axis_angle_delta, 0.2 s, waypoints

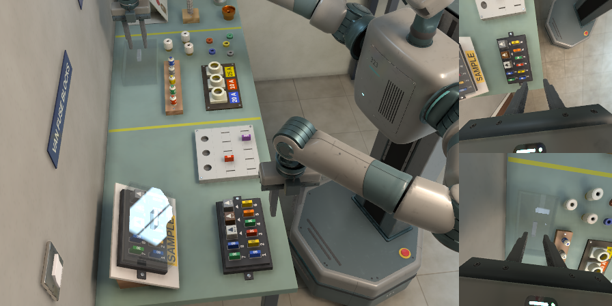R 638 -710 112, -1 1 -100, -93 37 1, 42. L 578 194 217, 0 0 -100, -94 35 0, 42. Camera 968 679 1174, -29 -57 -77, -89 46 -1

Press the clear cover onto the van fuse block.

right position: 0.4 -0.4 -1.7; rotation: -0.27 -0.37 0.89 1.1
left position: -0.1 0.1 0.1; rotation: 0.76 0.66 0.00 0.4
